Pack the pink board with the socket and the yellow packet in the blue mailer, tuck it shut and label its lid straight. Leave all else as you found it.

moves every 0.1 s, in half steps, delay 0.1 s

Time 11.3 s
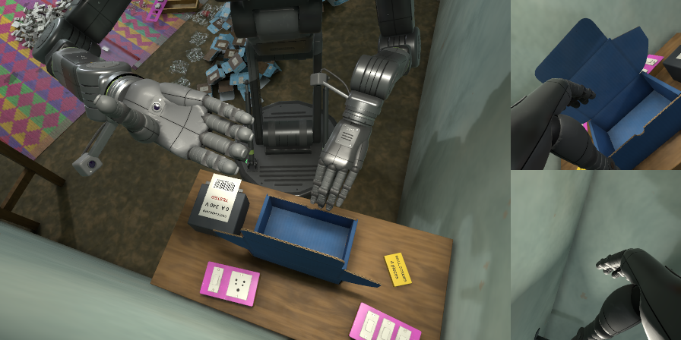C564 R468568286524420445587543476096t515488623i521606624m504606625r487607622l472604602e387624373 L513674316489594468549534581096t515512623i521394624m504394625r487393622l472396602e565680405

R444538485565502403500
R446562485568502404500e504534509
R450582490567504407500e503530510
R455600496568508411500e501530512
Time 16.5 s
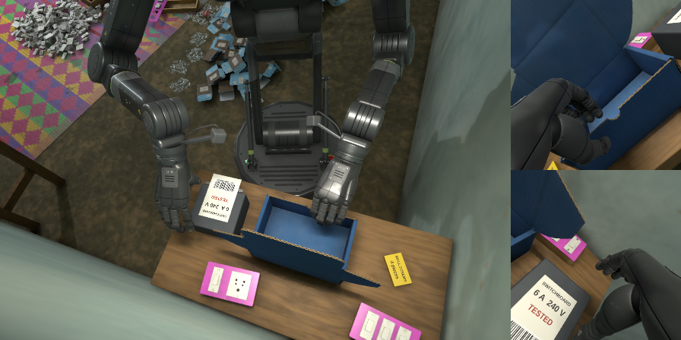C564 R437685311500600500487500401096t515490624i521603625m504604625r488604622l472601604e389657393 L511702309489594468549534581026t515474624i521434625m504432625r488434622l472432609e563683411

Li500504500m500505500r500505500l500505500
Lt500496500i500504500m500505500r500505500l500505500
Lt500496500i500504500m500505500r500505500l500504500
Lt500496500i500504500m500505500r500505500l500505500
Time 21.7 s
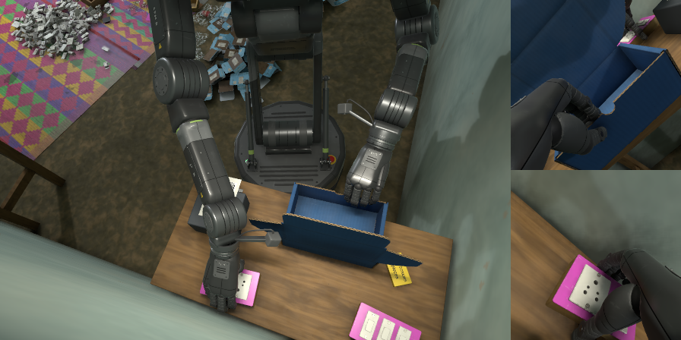C564 R458715270500600500477500403083t515497625i521594625m504596625r488595622l473593608e438646367 L529703317488594468549534581000t515460624i520446626m503449625r487451622l473450609e578680421

Rm500495500r500495500l500492501
R498498504m500495500r500495500l500492501 Lt499484494
Rm500495500r500495500l500499500
Rm500495500r500495500l500502500
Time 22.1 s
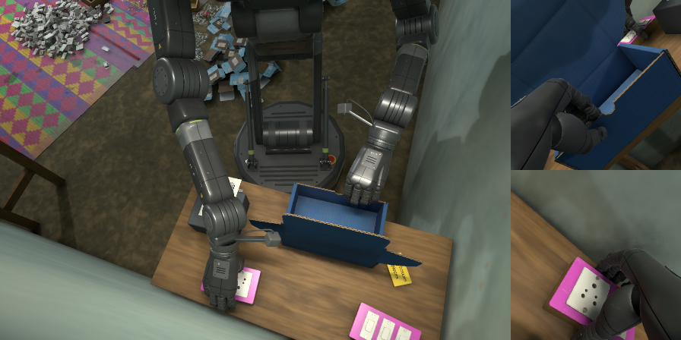C564 R457715270500600500477500403085t515492624i521594625m504589625r488589622l472585609e438646367 L529703317488594468549534581000t515460624i520446626m503449625r487451622l473450609e578680421

Rm500495500r500495500
Rt500502500m499500500r500499500
Rt500507502i500497501m499500500
Rt500513503i500493501m500498500l500499500
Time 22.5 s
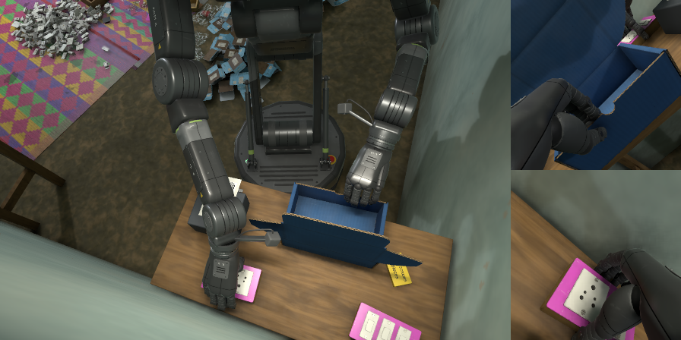C564 R457715270500600500477500403083t515492624i521594625m504585625r488584622l472587609e438647367 L529703317488594468549534581000t515460624i520446626m503449625r487451622l473450609e578680421

R498494501t500519502i500490500m501495499
R498486501i500492500r500497500e488494497
R498474501t499513501m500492499e475494496
R495450506m500491499r500495500
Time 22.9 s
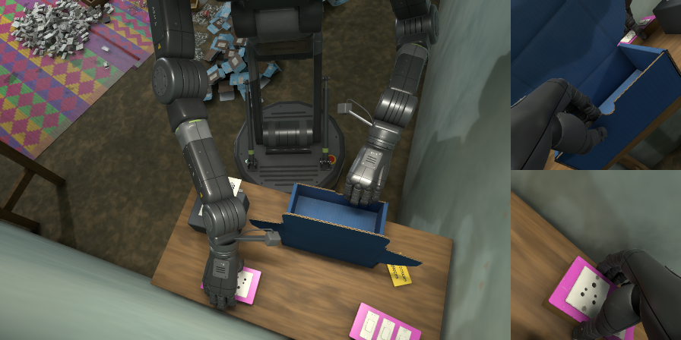C564 R457715271499600500477500403072t516501626i521588626m504587625r488586622l472586609e437646367 L529703317488594468549534581000t515460624i520446626m503449625r487451622l473450609e578680421

R486428518500498500500i500495500
R474412535500496500500t499513501i500494500l500498500
R460410553502494499500 L497496502
R448420567502494499500 L485494496
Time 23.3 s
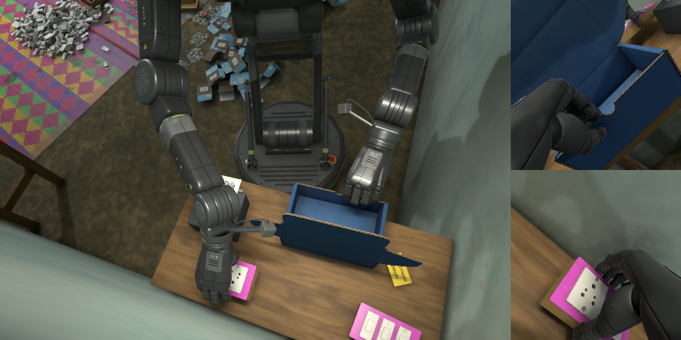C564 R455703273499600500478499402072t516499626i521587626m504585625r487584622l473585609e424648368 L529703317488594468549534581000t515460624i520446626m503449625r487451622l473450609e578680421

R441434577502494499500 L470492490500502500500
R439450586500494500500 L456492481
R440462593500494500500t498514501i500495500r500496500l500501500 L448496477500504500500
R450474600502494499500 L442496476500504500500e452508466
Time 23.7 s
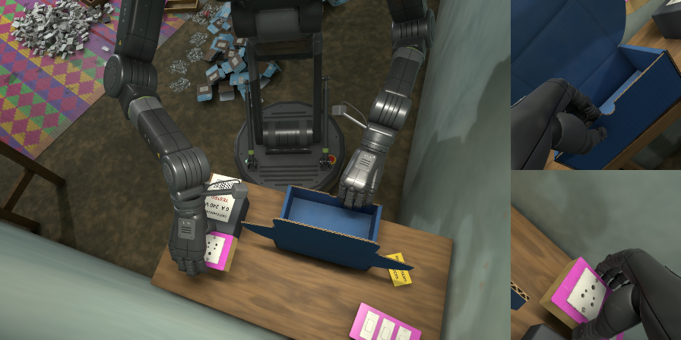C564 R443688290499600499483499401072t516499626i521587626m504585625r487584622l473584609e399653380 L522702314488594468549533580000t515460624i520446626m503449625r487451622l473450609e573681416

R465480599502494499500 L443498478500506500500e453506468
R484488585 L454500482e464504475
R498492564503496500500 L468502487
R504494535 L485502494
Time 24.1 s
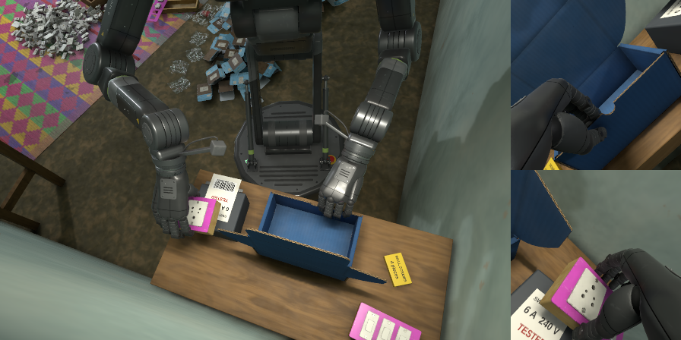C564 R436685308500600499486499401072t515499625i521587626m504585625r487583622l472585609e387655391 L512702310487594469552533579000t515460624i520446626m503449625r487451622l473450609e565682410

R502496513
R501498502500500500500
R501498502 L501498502
hold
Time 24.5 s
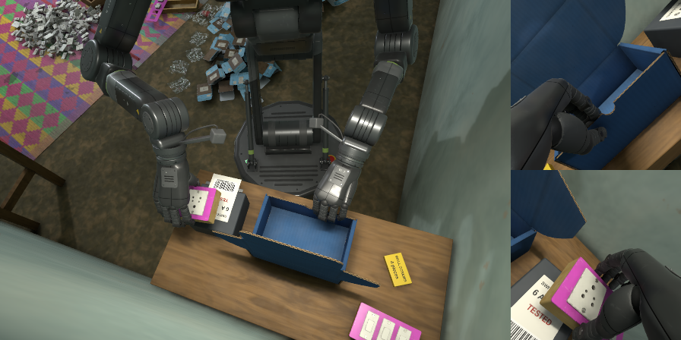C564 R437685311500600500487500401072t515499625i521587626m504585625r487583622l472585609e387655392 L511703309487594469552533579000t515460624i520446626m503449625r487451622l473450609e565682410

hold
hold
L502498503
Rt497514501r501497499
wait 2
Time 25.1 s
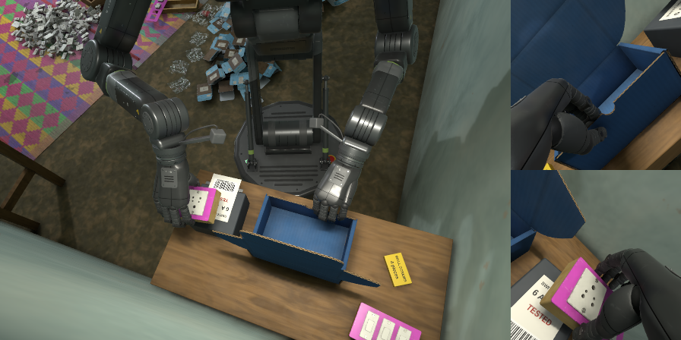C564 R437685311500600500487500401072t515499625i521587626m504585625r488583622l472585609e387655392 L511703309487594469552533579000t515460624i520446626m503449625r487451622l473450609e565682410

L501496502t499492498i500506498m501502500r500501500
L501494502t500499500i500501500m500501500r500501500
L501492502t500501500i500499500m500499500r500499500l500499500
R506496501 L501490502t500501499i500498499m500498499r500498500l500498500
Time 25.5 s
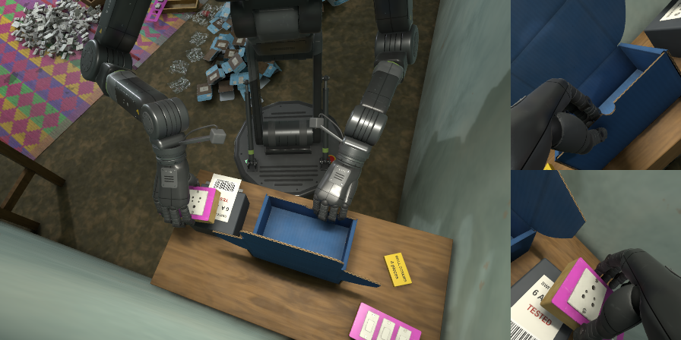C564 R437685311500600500487500401072t514499625i521587626m504585625r488583621l472585609e387655392 L511702309487594469552533579001t515462625i520444626m504448626r487451622l473450609e565682410

R527498502500502500500t500514501 L501472502t500502499i500498499m500497499r500497500l500497500
R552498503500506500500 L504454499t500502500i500497500m500497500r500497500l500496500
R584496505500508500500 L517444490504490499500t500508500i500492500m500490500r500489500l499488500
R602494503498508501500 L530448477510478500500t500513500i500488500m500487500r500485500l500483500
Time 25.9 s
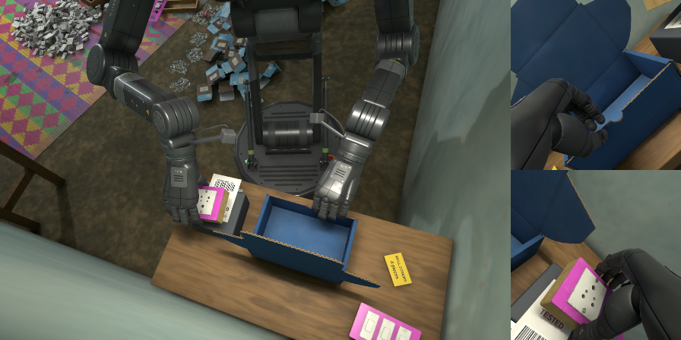C564 R443686311500600500485500401072t515499625i521587626m504585625r488583621l472585609e390656390 L511696309487594469552533579006t515464624i521442625m504445625r487447622l473447609e565681409

R616492501498508501500 L545460464514470499500t500517500i500485500m500484500r500482500l500483501
R618492497500510500500 L558476454517466500500t500518500i500484500m500482500r500483500l500483501
R616494491500510500500 L569496445517466500500t500518500i500483500m500481500r500481500l499480500
R616498485500510500500 L577508439516466501500t500518500i500483500m500481500r501485501l500483499
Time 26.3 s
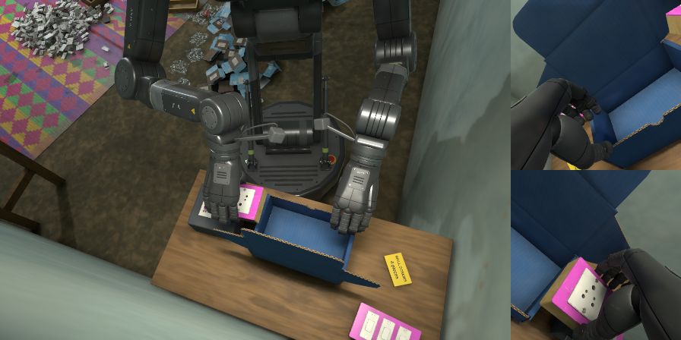C564 R466685311500600500478500402072t515499625i521587626m504585625r488583621l472585609e408659381 L521690301493597477534524591045t515484624i521423625m504424625r487425622l472424610e562679401

R612502476500508500500e606484461 L582518436514466499500t500518500i500482500m500482500r500480499l501482495
R609504465500508500500e607474462 L582526436516466498500t500516500i500486500m500483500r500483499l501487495
R598512454498508501500e600460463 L579536438516466498500t500514498i500486498m500485500r500485499
R589520448500508500500e588444461 L574544442514466499500l500493496
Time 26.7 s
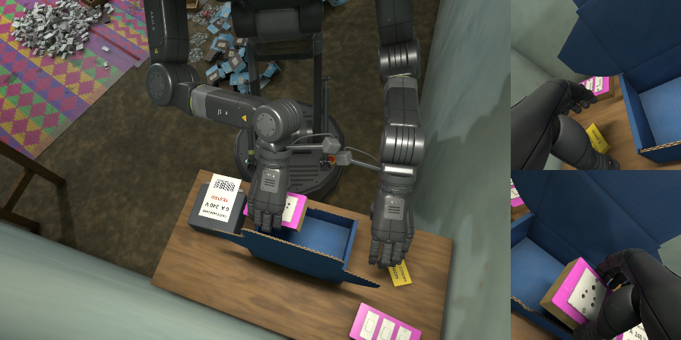C564 R492687303499600500472500404072t515499625i521587626m504585625r488583621l472585609e435655372 L540696286498599489508511599094t515508624i521399625m503398625r487400622l472401605e561673389

R563520450499508498500e566442465 L560548450514466499500t500504499r500494500l500494497
R540514460499506498500e549452476 L549550458513468498500r500496500e501466454
R514506479e526472488 L532540473510474497500l499496498e504468465
L524530485506482498500
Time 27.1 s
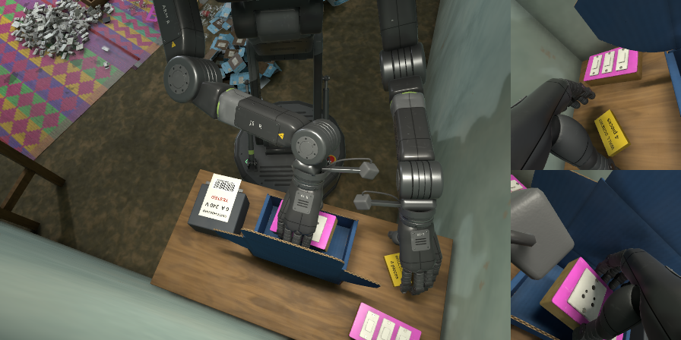C564 R501690296499600501468500405072t515499625i521587626m504585625r488583621l472585609e445646367 L550705278500600498489502599096t515512623i521395624m503394625r488394622l473397603e559669382

R497496502 L508514494503490500500
hold
hold
hold
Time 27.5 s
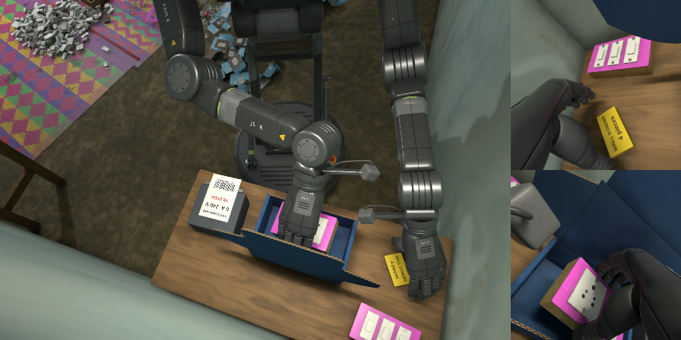C564 R501690295500600500468500405072t515499625i521587626m504585625r488583621l472585609e445645367 L553708277500600500482500598096t515512623i521395624m503394625r488393622l472396602e559666379

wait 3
L497496502
hold
hold
R496496498500492500500t500513501r500497500e490492493 L498498501
R495500496500486500500e479484488
R492524496500486500500e479484488
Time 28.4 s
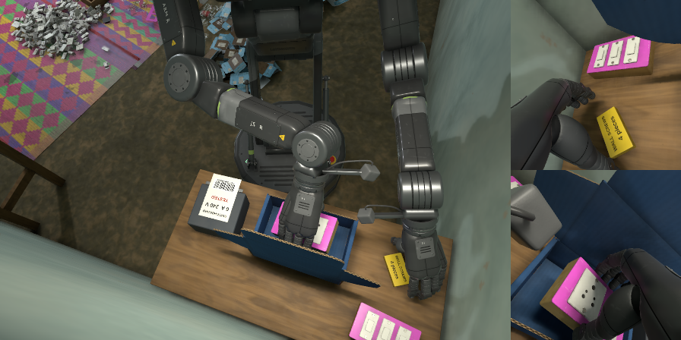C564 R501690295500600500470500405072t515499625i521587626m504585625r488583621l472585609e445645367 L552709277500600500482500598096t515512623i521395624m503394625r488393622l472396602e559666379

R494550499e491488494
R496568501500498500500t499514501i500494500m500492499l500498500e502494499
R498566501e510494500
R497560502e514504505
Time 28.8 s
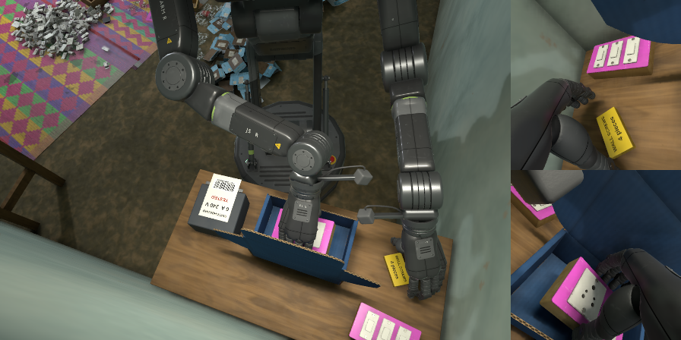C564 R501701294499600500476500403072t516499625i521586626m503585625r488583621l473584609e443642365 L552709277500600500482500598096t515512623i521395624m503394625r488393622l472396602e559666379

R498550504e516512508
R498542504e517514510
R498530501
R497518502
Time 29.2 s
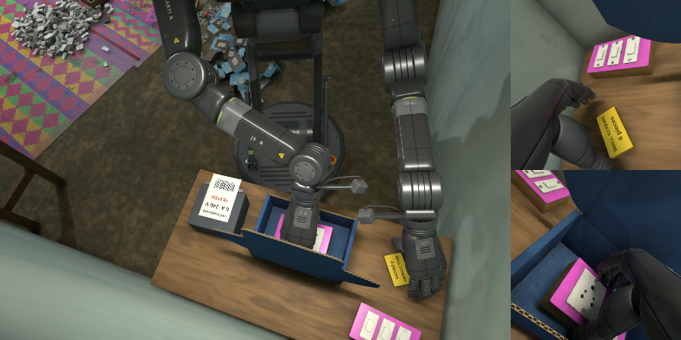C564 R501711294499600500476500403072t515498625i521586626m503584625r488583621l473583609e445644366 L552709277500600500482500598096t515512623i521395624m503394625r488393622l472396602e559666379

hold
hold
Rt499511501i500497500m500495499r500498500l500501500
R498498501t500504501i500499500m500498500r500499500
R498496501t500499500i500501500m500501500r500501500
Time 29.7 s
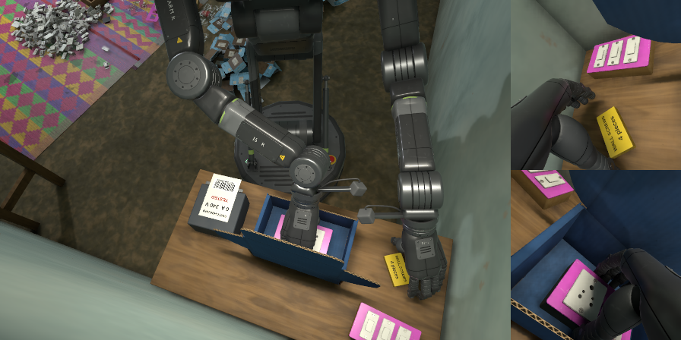C564 R501713294499600500476500403072t515498625i521586626m503584625r488583621l473583609e446645367 L552709277500600500482500598096t515512623i521395624m503394625r488393622l472396602e559666379

R498490501t500499500i500501500m500501500r500502500l500501500
R498472504t500499500i500502500m500502500r500503500l500502500
R498450504t500499500i500503500m500503500r500503500l500503500
R497428502t500498500i500504500m500503500r500503500e477470482
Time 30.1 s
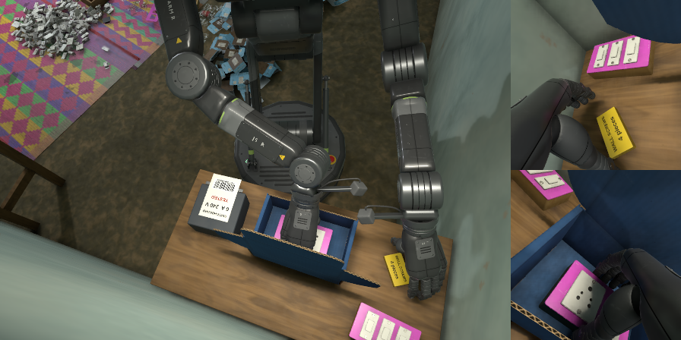C564 R501710294499600500476500403076t516495625i521588626m503586625r488585621l472585609e444643366 L552709277500600500482500598096t515512623i521395624m503394625r488393622l472396602e559666379

R495414504499500498500i500508500m500508500r500508500l500506499e471452474
R489404516496498501500m501510500r500511500l500510497e456450475
R480404530494498502500t500501500l500509497e443458480
R470406543494498502500t500502500l500506498
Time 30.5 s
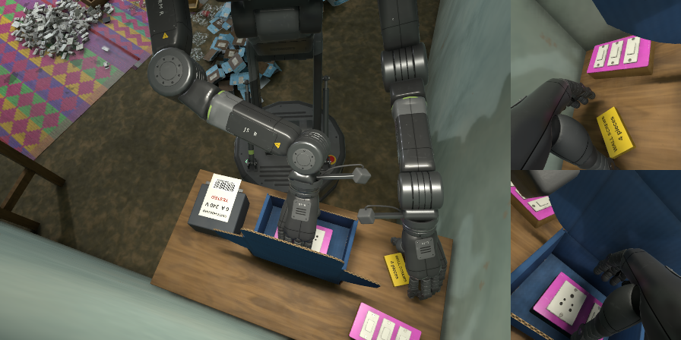C564 R500693296499600498476498403087t515494625i521596626m504595625r488595621l472594607e435635361 L553709277500600500482500598096t515512623i521395624m503394625r488393622l472396602e559666379

R462408553494498502500t500503500i500501500m500501500l500502499
R459412558494498502500
R457418562494500502500
R455420564494500502500e441470502
